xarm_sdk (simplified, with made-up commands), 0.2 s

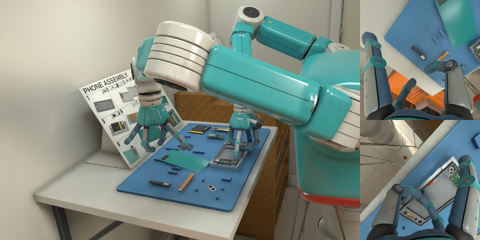R 300 -18 33, 0 11 -99, 100 -2 0, 0, tips 0 -6 111, 89 0 114, 0 6 112, -90 0 113. L 481 207 126, -1 0 -100, -2 -100 0, 26, tips 0 20 111, 94 0 110, 0 -20 111, -96 0 109. Base. Camera 83 892 480, 40 -85 -33, -91 -39 -9
right.set_servo_cartesian([300.5, -17.6, 33.1, -180.0, -6.5, 89.0])
right.set_gripper_position(0)
right.move_thumb(0.0, -5.8, 111.4)
right.move_index(89.0, 0.0, 113.6)
right.move_middle(0.0, 6.1, 111.9)
right.move_ring(-89.7, 0.0, 113.2)
left.set_servo_cartesian([481.1, 206.6, 125.6, -179.9, 0.4, -1.3])
left.set_gripper_position(177)
left.move_thumb(0.0, 19.8, 111.1)
left.move_index(94.4, 0.0, 110.2)
left.move_middle(0.0, -19.9, 111.2)
left.move_ring(-96.0, 0.0, 108.8)
base.move(0.0, 0.0, 0.0)

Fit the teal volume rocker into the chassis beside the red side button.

right.set_servo_cartesian([300.3, -17.4, 31.3, -180.0, -6.5, 89.2])
right.move_thumb(0.0, -4.0, 110.4)
right.move_index(89.1, 0.0, 113.5)
right.move_middle(0.0, 4.0, 109.7)
right.move_ring(-89.7, 0.0, 113.1)
left.set_servo_cartesian([481.3, 206.6, 125.8, -179.8, 0.4, -1.4])
left.set_gripper_position(175)
left.move_index(96.4, 0.0, 108.2)
left.move_middle(0.0, -20.0, 111.1)
left.move_ring(-95.3, 0.0, 109.1)
